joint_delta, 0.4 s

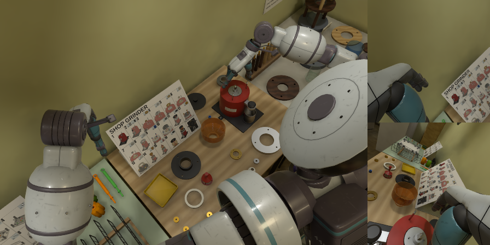R joints 86 53 -56 103 103 -75 -45, 667 -176 228, -1 4 -100, 3 100 4, 83, tips 22 -12 152, 21 129 153, 8 55 93. L joints 33 83 33 124 86 -95 30, 517 480 509, 0 0 -100, -100 0 0, 119, tips 21 14 152, 30 -130 154, 6 -130 154. Torso joints 448. Base. Camera -4 361 1208, 51 -18 -85, -45 -89 -9

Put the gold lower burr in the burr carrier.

R481525505581489521561475t499519501i500486502m500500500 L500500500499500500500500 B500500500
